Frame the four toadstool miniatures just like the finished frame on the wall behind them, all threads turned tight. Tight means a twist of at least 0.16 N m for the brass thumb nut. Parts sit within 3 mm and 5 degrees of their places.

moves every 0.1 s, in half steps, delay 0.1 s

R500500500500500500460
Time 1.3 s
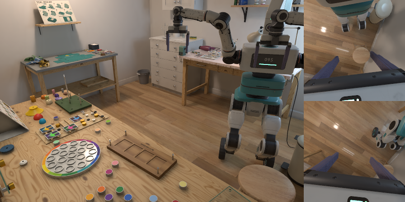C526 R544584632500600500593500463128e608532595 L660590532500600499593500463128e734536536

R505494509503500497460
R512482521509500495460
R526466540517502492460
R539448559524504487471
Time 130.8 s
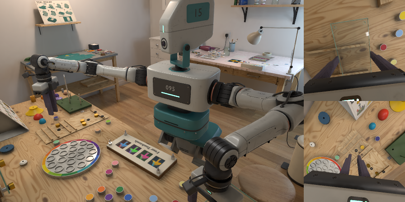C526 R371627483500600500519500598024e410586542 L536645346500600500445500584124e601573383

L464436556500532500500
L451460579500534500500
L444482589501534498500e474474504
L440492594500534500500
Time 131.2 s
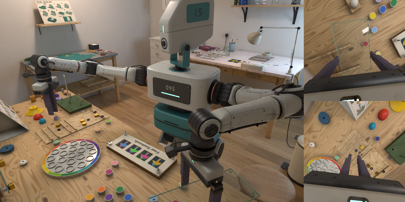C526 R371627483500600500519500598024e410586542 L526635361500600499468501595124e598567384

L440498594502534501500
L441500592502534501500
L443500593502536501500
L442498594502536501500
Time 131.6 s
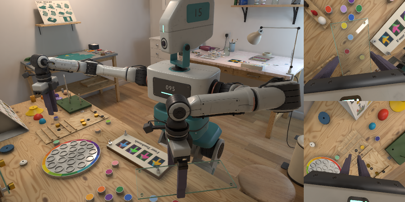C526 R371627483500600500519500598024e410586542 L511635385500600499499501600124e588564384

L440498594500534500500e435480508
L441500592500534500500e429478512
L441498592502534501500e427484515
L443500593502534501500e424488518
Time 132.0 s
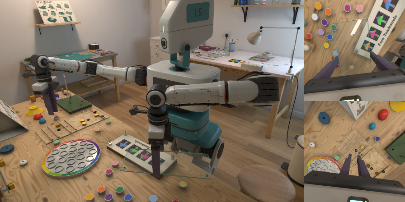C526 R371627483500600500519500598024e410586542 L500635403500600500522500598124e572560386

L441498592500534500500
L440498594502534501500
L441502592502534501500
L444504589500534500500
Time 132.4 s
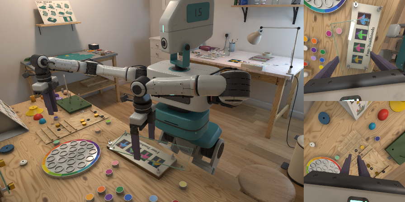C526 R371627483500600500519500598024e410586542 L485636426500600500550500587124e554559392

L451512579500530500500
L460522563502524501500e445508530
L475526535501516503500
L491526511499508502500
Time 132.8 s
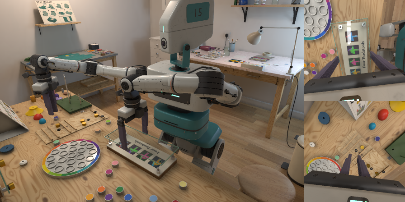C526 R371627483500600500519500598024e410586542 L478640437500600500563500578124e541560399

L500516500
hold
L500498500500500500500
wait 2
L500500500
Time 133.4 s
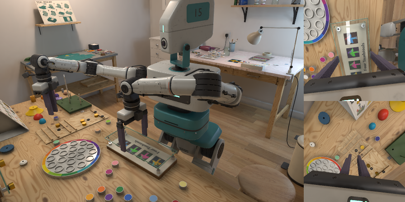C526 R371627483500600500519500598024e410586542 L477642437500600500564501577124e541561399

L501502498
L503504499499502497500
L503504499
hold
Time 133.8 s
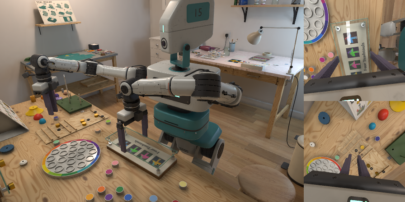C526 R371627483500600500519500598024e410586542 L478643437501600499565500576124e540562399

L500500500
L500500500
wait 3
L500502500
L500506500
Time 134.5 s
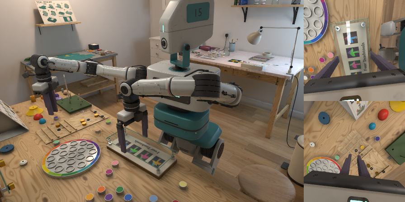C526 R371627483500600500519500598024e410586542 L478643437501600499565500576124e540562399

L500510500
L500510500
L502508501
L500508500
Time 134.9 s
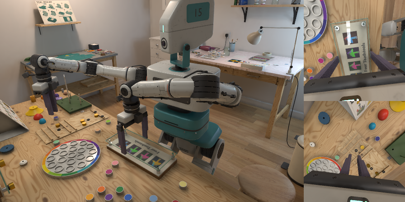C526 R371627483500600500519500598024e410586542 L478646437501600499565500576124e539563398

L501508498
L500508500
L500510500
L500510500
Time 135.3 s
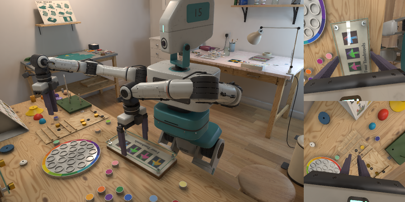C526 R371627483500600500519500598024e410586542 L478648437502600498565500576124e538564399

hold
L500500500502500501500
hold
hold
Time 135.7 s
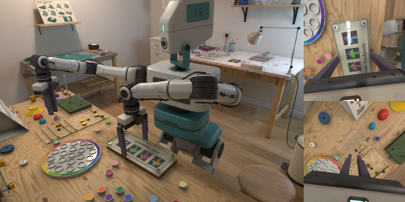C526 R371627483500600500519500598024e410586542 L478648437502600498565500576124e538564399

hold
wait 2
L498500499505498504500
L496502498506498507500
L498504499
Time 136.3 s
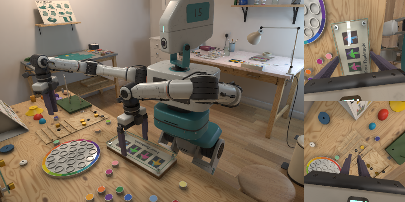C526 R371627483500600500519500598024e410586542 L478647437501600499564500576124e539564398

L500504500
hold
L502502501
L501502503
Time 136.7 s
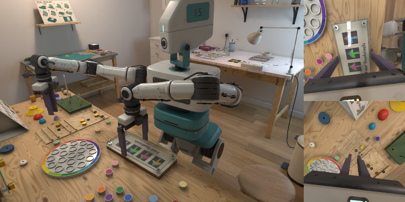C526 R371627483500600500519500598024e410586542 L478648437500600500564500577124e540564398

hold
L499500502
L497498503
L497498501
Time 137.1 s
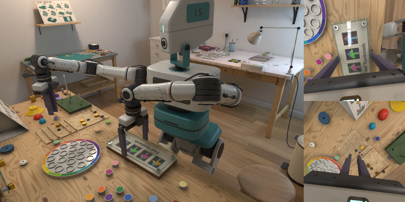C526 R371627483500600500519500598024e410586542 L478648438499600501564500577124e540564397

hold
L496498498
hold
L501500498
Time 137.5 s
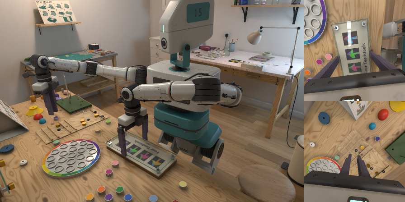C526 R371627483500600500519500598024e410586542 L477648437499600501564500577124e540565397

hold
hold
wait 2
L502502501499500497500
hold
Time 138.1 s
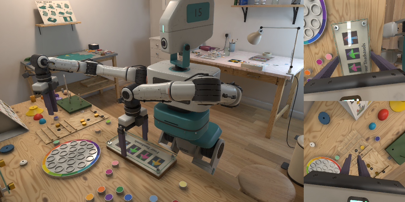C526 R371627483500600500519500598024e410586542 L478648437499600501564500577124e540565397

hold
L503502499499500497500
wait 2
L501502498499500497510
hold
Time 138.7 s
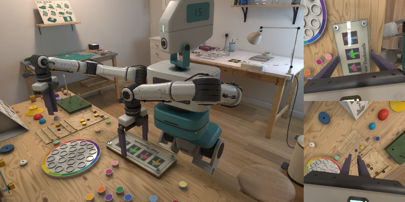C526 R371627483500600500519500598024e410586542 L478648437498600501564500577124e540565397

R507500503 L502494501
R517502510 L499478502
R535506525500500500503 L507456494499496497500
R555510538 L523440484500490500500
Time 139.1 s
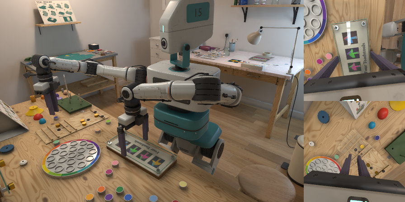C526 R374627485500600500519500598024e411587546 L478645437500600500564500577128e541563397

R573512547500498500500 L545442470500484500500
R582512551 L568462452500478500500
R585514554 L580480440501474498500
R587514555 L585490438501472498500e599490470
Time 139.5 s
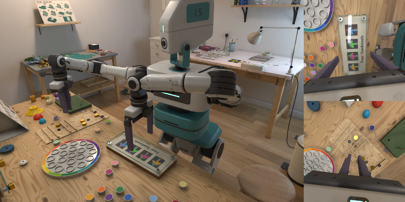C526 R390630496499600500518500598027e417592563 L490635429499600501552500585128e558558391

R587516555 L587492439499472497500
R587516555501498498500 L587492439499472497500
R583520553 L586492436501474498500
R582530551 L586492436501474498500
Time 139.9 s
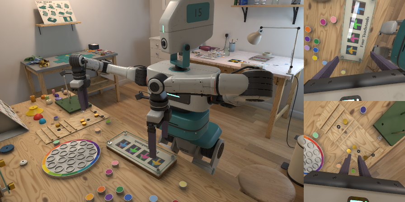C526 R409634508499600500517500599027e426595578 L509633415499600501533500595128e582559386

R571540543e551522552 L587492439499474497500e601518500
R548548530499498497500 L585492438499474497500e600520508
R527546517 L584492437499472497500e596528511
R514534508 L586492436499472497500e592536515
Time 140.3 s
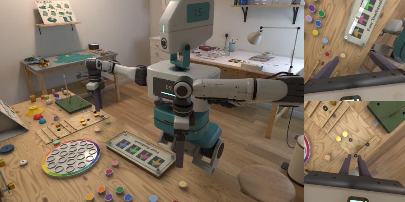C526 R423644517500600500516500599027e436599587 L530631400499600501510499600128e605565387

R505520502 L586492436499474497500e588540520
L586492436499474497500e577540524
L586492436499472497500
L586492436499472497500
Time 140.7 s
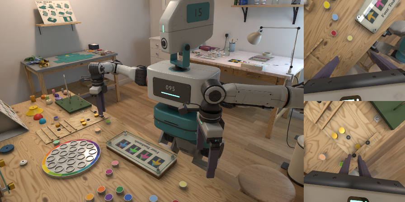C526 R424647517500600500516500599027e437599588 L550629386499600501489499599128e624575393

L579494442499476497500
L570494448499478497500
L554494459499484497500
L535494472498490499500
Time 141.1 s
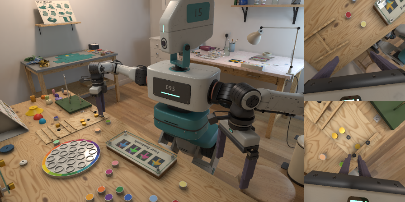C526 R424646517500600500516500599027e437599588 L564628376499600502474498596128e633583398

L518496484498494499500
L508498493
hold
hold
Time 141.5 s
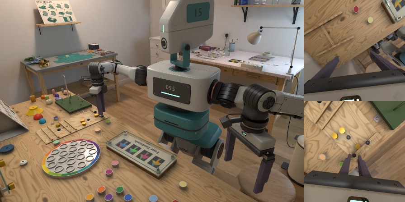C526 R424646517500600500516500599027e437599588 L568627373499600501470499595128e634585398

hold
R498508499
R498514499
R500518500
R500518500
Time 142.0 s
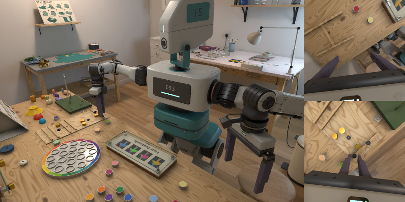C526 R423649517500600500516500599027e438599589 L568627373499600501470499595128e634584398

R500516500
R499512502
R500506500
R500502500
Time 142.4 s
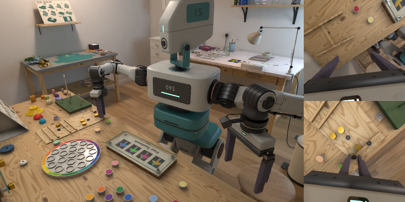C526 R423652517500600500516500599027e439599589 L568627373499600501470499595128e634584398

hold
R500500500500500500482
hold
hold
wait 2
